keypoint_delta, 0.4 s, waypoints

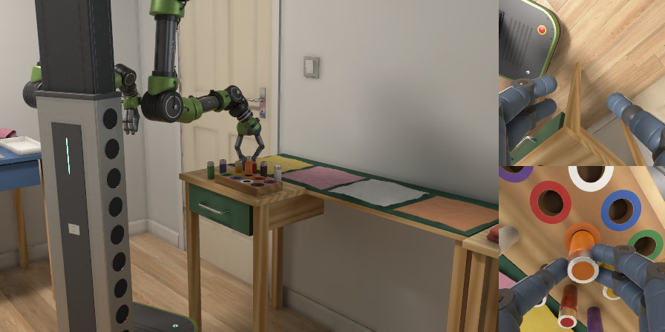R -2 454 1976, 0 100 0, -99 0 -12, 18, tips 0 -19 145, 12 17 146, -12 16 147. L -476 384 2183, 0 100 0, 14 0 99, 45, tips 0 32 146, 12 -30 147, -12 -30 147. Base. Camera 1337, 0 24 97, 100 0 0

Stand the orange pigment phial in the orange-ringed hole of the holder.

R500512500486501499515501502t500511496i500492497m500490497 L500500500501500504499500495t500500500i500500500m500500500
